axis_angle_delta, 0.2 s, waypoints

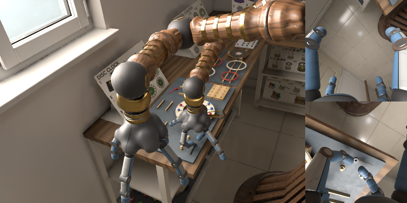R 456 181 32, 0 0 -100, 35 94 0, 23, tips 0 -21 163, 146 0 157, 0 21 162, -146 0 158. L 446 551 290, 0 0 -100, 0 -100 0, 195, tips 0 110 179, 110 0 179, 0 -110 179, -110 0 179. Camera 141 940 867, 45 -67 -59, -87 -48 -11

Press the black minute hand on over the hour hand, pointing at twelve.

right position: 0.1 -0.1 -1.8; rotation: -0.02 -0.07 -1.00 0.2; gripper: 2.3; thumb: 0.0 0.1 -0.1; index: 0.0 0.0 0.1; middle: 0.0 0.0 0.0; ring: 0.0 0.0 0.1
left position: 0.0 0.0 0.0; rotation: 0.79 -0.60 -0.13 0.1
